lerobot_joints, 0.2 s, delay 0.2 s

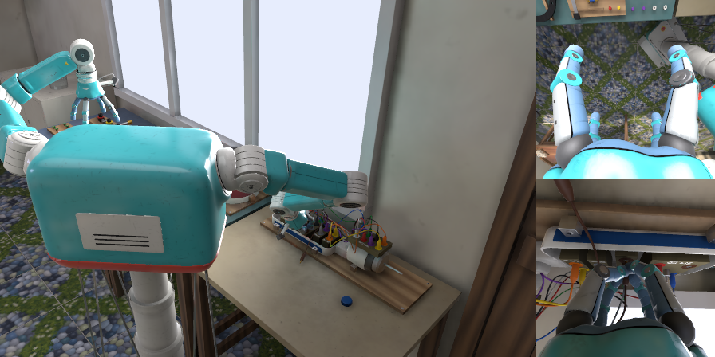R joints 28 68 -70 112 14 -73 67, 394 -448 78, 45 -41 -79, 89 19 42, 2, tips 0 -2 120, 6 0 122, 0 14 120, -13 0 120. L joints 78 62 -41 108 -77 115 -24, 406 260 474, 1 0 -100, 0 -100 0, 126, tips 0 73 123, 73 0 123, 0 -73 123, -73 0 123. Torso joints 572. Base. Camera -930 -368 1046, 86 4 -50, 5 -100 2
{"right_j1.pos": 27.9, "right_j2.pos": 67.9, "right_j3.pos": -69.7, "right_j4.pos": 111.9, "right_j5.pos": 14.2, "right_j6.pos": -72.8, "right_j7.pos": 67.1, "right_grip.pos": 1, "right_thumb_x.pos": 0.0, "right_thumb_y.pos": -1.6, "right_thumb_z.pos": 119.6, "right_index_x.pos": 5.7, "right_index_y.pos": 0.0, "right_index_z.pos": 122.2, "right_middle_x.pos": 0.0, "right_middle_y.pos": 13.6, "right_middle_z.pos": 120.1, "right_ring_x.pos": -12.6, "right_ring_y.pos": 0.0, "right_ring_z.pos": 120.1, "left_j1.pos": 77.8, "left_j2.pos": 62.0, "left_j3.pos": -41.1, "left_j4.pos": 108.4, "left_j5.pos": -77.0, "left_j6.pos": 115.1, "left_j7.pos": -23.9, "left_grip.pos": 100, "left_thumb_x.pos": 0.0, "left_thumb_y.pos": 72.7, "left_thumb_z.pos": 123.1, "left_index_x.pos": 72.8, "left_index_y.pos": 0.0, "left_index_z.pos": 123.1, "left_middle_x.pos": 0.0, "left_middle_y.pos": -72.8, "left_middle_z.pos": 123.1, "left_ring_x.pos": -72.8, "left_ring_y.pos": 0.0, "left_ring_z.pos": 123.1, "t1.pos": 572.4, "forward.pos": 0.0, "left.pos": 0.0, "turn_left.pos": 0.0}

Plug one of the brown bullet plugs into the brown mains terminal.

{"right_j1.pos": 27.1, "right_j2.pos": 66.3, "right_j3.pos": -70.0, "right_j4.pos": 109.2, "right_j5.pos": 13.5, "right_j6.pos": -70.9, "right_j7.pos": 67.3, "right_grip.pos": 0, "right_thumb_x.pos": 0.0, "right_thumb_y.pos": 23.2, "right_thumb_z.pos": 95.8, "right_index_x.pos": -33.1, "right_index_y.pos": 0.0, "right_index_z.pos": 77.3, "right_middle_x.pos": 1.0, "right_middle_y.pos": -22.4, "right_middle_z.pos": 87.1, "right_ring_x.pos": 22.3, "right_ring_y.pos": 1.0, "right_ring_z.pos": 87.2, "left_j1.pos": 78.0, "left_j2.pos": 61.7, "left_j3.pos": -41.3, "left_j4.pos": 107.9, "left_j5.pos": -77.2, "left_j6.pos": 115.2, "left_j7.pos": -24.0, "left_grip.pos": 100, "left_thumb_x.pos": 0.0, "left_thumb_y.pos": 72.7, "left_thumb_z.pos": 123.1, "left_index_x.pos": 72.8, "left_index_y.pos": 0.0, "left_index_z.pos": 123.1, "left_middle_x.pos": 0.0, "left_middle_y.pos": -72.8, "left_middle_z.pos": 123.1, "left_ring_x.pos": -72.8, "left_ring_y.pos": 0.0, "left_ring_z.pos": 123.1, "t1.pos": 572.2, "forward.pos": 0.0, "left.pos": 0.0, "turn_left.pos": 0.0}
